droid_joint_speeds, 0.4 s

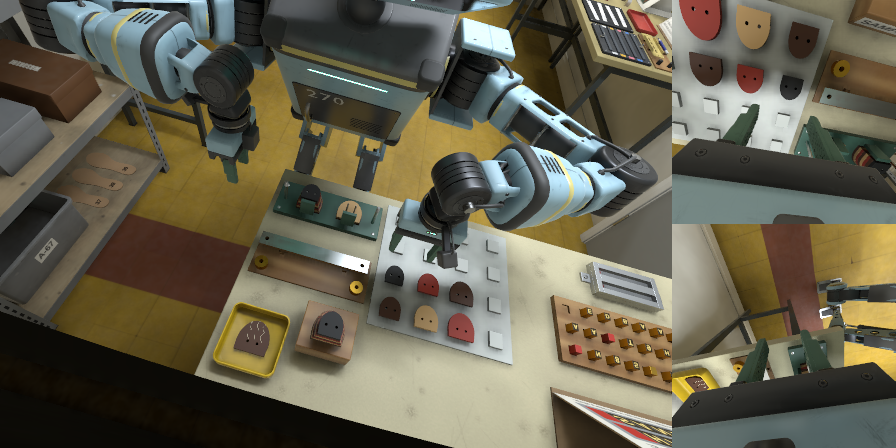R joints 135 46 -90 132 -78 91 -4, 374 -167 110, 0 0 -100, -100 0 0, 46. L joints 128 51 -87 121 97 -95 69, 440 218 96, -1 1 -100, 0 -100 -1, 67. Torso joints 327. Base. Camera 794 61 650, -55 0 -84, -23 96 15

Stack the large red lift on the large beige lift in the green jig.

[-0.01, 0.00, 0.00, 0.00, -0.01, 0.00, 0.00, 0.59, -0.02, 0.23, -0.04, -0.54, -0.10, -0.04, -0.77, 0.39, 0.002, 0.000, 0.000, 0.000]
